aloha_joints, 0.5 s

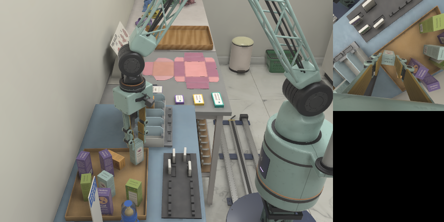R joints -9 29 117 0 34 52, 680 103 118, 0 0 -100, 68 73 0, 44. Torso joints 63. Camera 556 1067 914, 1 -83 -56, -100 -1 0
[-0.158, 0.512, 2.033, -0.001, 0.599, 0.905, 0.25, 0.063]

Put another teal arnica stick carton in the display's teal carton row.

[-0.082, 0.360, 2.045, 0.001, 0.736, 0.623, 0.23, 0.063]
